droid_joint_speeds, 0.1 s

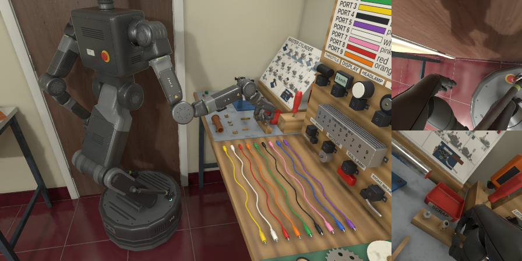R joints -6 25 41 96 16 -68 11, 320 -621 855, 4 -4 -100, 70 -72 5, 0, tips 18 35 106, 19 55 108, 6 44 72, -10 40 64, -21 39 58. L joints -44 6 1 76 3 -39 89, -70 257 531, -11 -55 -83, 5 -84 54, 96, tips 15 12 123, 21 -106 124, 4 -106 125, -13 -107 122, -28 -104 102. Torso joints 384. Base. Camera -747 -974 1484, 69 49 -54, 58 -82 0

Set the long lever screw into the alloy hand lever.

[0.01, 0.06, 0.03, 0.14, 0.03, -0.18, 0.02, 1.00, 0.000, 0.000, 0.000, 0.000, 0.000, 0.000, 0.000, 0.000, -0.012, 0.000, -0.001, -0.010, 0.000, 0.000, 0.000, 0.00, 0.00, 0.00, 0.00, 0.00, 0.00, 0.00, 0.00, 0.000, 0.000, 0.000, 0.000, 0.000, 0.000, 0.000, 0.000, 0.000, 0.000, 0.000, 0.000, 0.000, 0.000, 0.000, 0.000, 0.000, 0.000, 0.00]
